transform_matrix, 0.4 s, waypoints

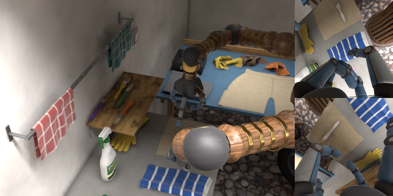R 552 -142 1148, 3 0 -100, 100 0 3, 32, tips 0 -25 163, 146 0 157, 0 26 163, -144 0 160. L 487 141 1099, 14 -45 -88, -95 -30 0, 38, tips 0 30 175, -27 0 110, 0 -27 179, 12 0 140. Base. Camera 279 1205 2206, 26 -76 -59, -95 -32 -1
right matrix: 0.004 1.000 0.027 0.552 1.000 -0.004 0.001 -0.142 0.001 0.027 -1.000 1.148; gripper: 0.032; thumb: 0.000 -0.025 0.163; index: 0.146 0.000 0.157; middle: 0.000 0.026 0.163; ring: -0.144 0.000 0.160
left matrix: 0.267 -0.953 0.144 0.487 -0.839 -0.304 -0.452 0.141 0.474 0.000 -0.880 1.099; gripper: 0.038; thumb: 0.000 0.030 0.175; index: -0.027 0.000 0.110; middle: 0.000 -0.027 0.179; ring: 0.012 0.000 0.140
base: 0.000 0.000 0.000

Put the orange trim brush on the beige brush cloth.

right matrix: 0.005 1.000 0.030 0.649 1.000 -0.005 0.001 -0.108 0.001 0.030 -1.000 1.187; index: 0.145 0.000 0.158; middle: 0.000 0.027 0.163; ring: -0.147 0.000 0.157
left matrix: 0.267 -0.953 0.143 0.487 -0.839 -0.303 -0.453 0.141 0.475 0.001 -0.880 1.099; index: -0.026 0.000 0.114; middle: 0.000 -0.028 0.179; ring: 0.018 0.000 0.129
